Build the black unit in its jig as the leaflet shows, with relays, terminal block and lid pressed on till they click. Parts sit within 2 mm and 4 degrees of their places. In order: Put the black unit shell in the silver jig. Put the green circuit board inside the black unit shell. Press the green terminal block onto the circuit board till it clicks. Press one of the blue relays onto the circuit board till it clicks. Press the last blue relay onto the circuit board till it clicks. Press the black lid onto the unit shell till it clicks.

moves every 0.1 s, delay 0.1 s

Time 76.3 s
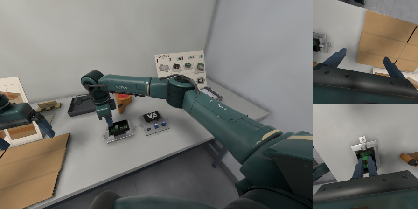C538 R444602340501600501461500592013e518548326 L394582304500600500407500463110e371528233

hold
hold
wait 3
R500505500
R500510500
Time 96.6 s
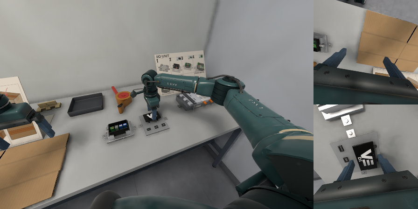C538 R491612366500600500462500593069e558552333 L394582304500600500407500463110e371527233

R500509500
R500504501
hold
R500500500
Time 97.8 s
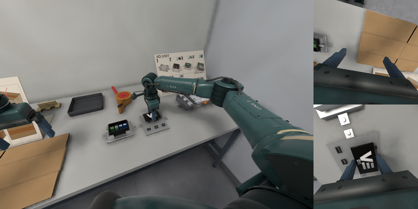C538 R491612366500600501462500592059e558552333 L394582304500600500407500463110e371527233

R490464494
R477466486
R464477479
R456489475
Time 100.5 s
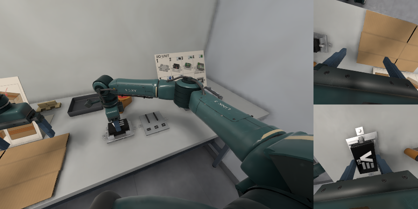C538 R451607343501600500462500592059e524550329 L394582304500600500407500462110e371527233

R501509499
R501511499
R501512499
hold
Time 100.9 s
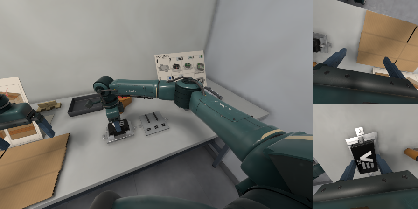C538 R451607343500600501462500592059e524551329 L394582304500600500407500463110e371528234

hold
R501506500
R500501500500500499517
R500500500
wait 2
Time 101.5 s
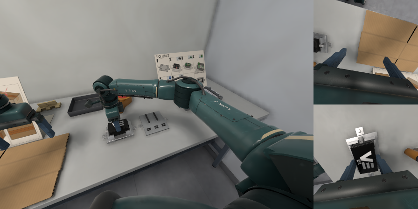C538 R451607343501600501462500592059e524551329 L394582304500600500407500462110e371527233

hold
hold
hold
hold
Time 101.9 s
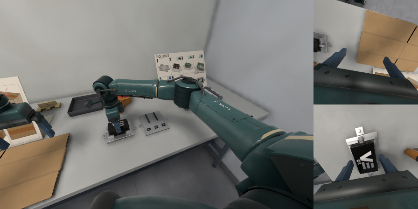C538 R451607343501600501462500593076e524551329 L394582304500600500407500462110e371527233

hold
R500497500
R500494500
R500489500
R501484500
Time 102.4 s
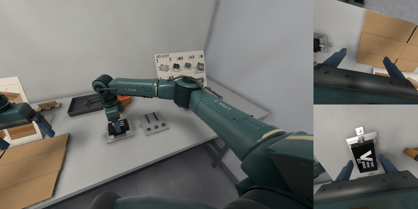C538 R451606343501600501462500592076e524550329 L394582304500600500407500463110e371527233

R508473501
R516465501500500500534
R528464501
R537469501
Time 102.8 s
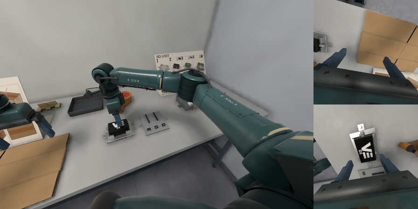C538 R457592343501600501462500592087e531543331 L394582304501600500407500463110e371528233

R544476502
R546480502
R546483502
R542484502
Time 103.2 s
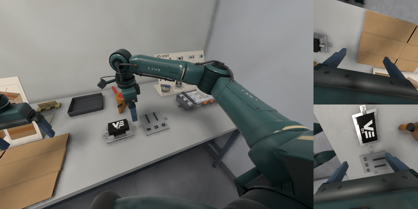C538 R473584344501600501462499593110e544540333 L394582304501600500407500463110e371528233

R532488501
R521493501
R510497500
R503499500
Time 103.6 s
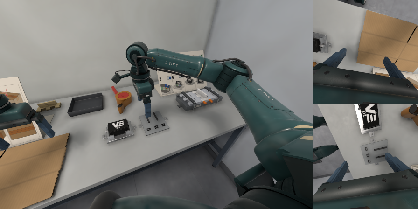C538 R485579344501600501462500593110e557539333 L394582304501600500407500462110e371528233

hold
hold
hold
hold
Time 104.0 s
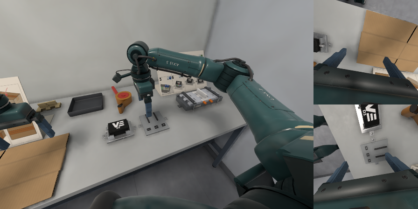C538 R485579344501600501462500593110e558539333 L394582304500600500407500462110e371527233

hold
hold
hold
hold
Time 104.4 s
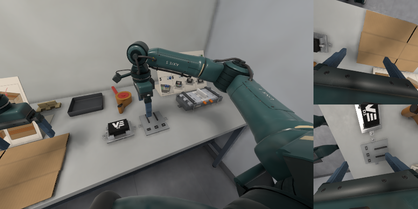C538 R485579344501600501462500593110e557539333 L394582304500600500407500463110e371527233

done
